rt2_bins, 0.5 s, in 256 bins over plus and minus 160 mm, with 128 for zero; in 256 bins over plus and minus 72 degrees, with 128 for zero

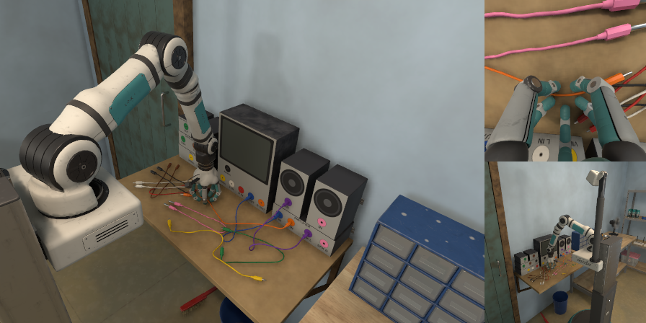R 561 127 15, 0 0 -100, 72 69 -1, 36, tips 0 -26 147, 25 -8 147, 15 20 147, -15 21 146, -25 -8 146. Base. Camera -96 -623 853, 63 55 -55, 69 -72 7

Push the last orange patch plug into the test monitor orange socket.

0 128 128 128 128 128 128 217 128 134 128 121 131 128 125 124 128 131 124 128 134 130 128 128 128 128
